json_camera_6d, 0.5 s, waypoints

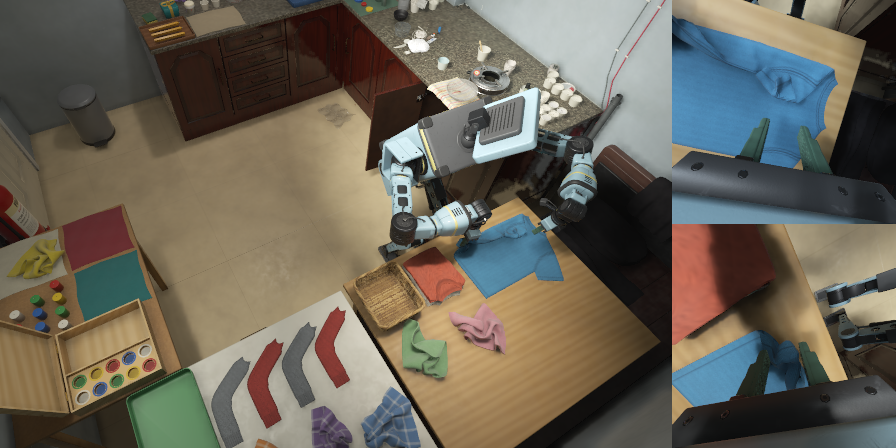R 522 61 1815, -11 53 84, -26 -83 49, 41. L 848 21 1801, -16 35 92, 86 -42 31, 40. Base. Camera 2361, 3 -56 -83
{"right": {"position": [0.522, 0.061, 1.815], "rotation": [-0.960, 0.164, -0.226, -0.257, -0.833, 0.489], "gripper": 0.041}, "left": {"position": [0.848, 0.021, 1.801], "rotation": [-0.492, -0.838, 0.235, 0.856, -0.415, 0.309], "gripper": 0.040}, "base": [0.000, 0.000, 0.000]}

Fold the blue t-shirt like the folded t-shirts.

{"right": {"position": [0.519, 0.058, 1.819], "rotation": [-0.902, 0.339, -0.268, -0.430, -0.755, 0.494], "gripper": 0.041}, "left": {"position": [0.848, 0.021, 1.801], "rotation": [-0.492, -0.838, 0.235, 0.856, -0.415, 0.309], "gripper": 0.040}, "base": [0.000, 0.000, 0.000]}
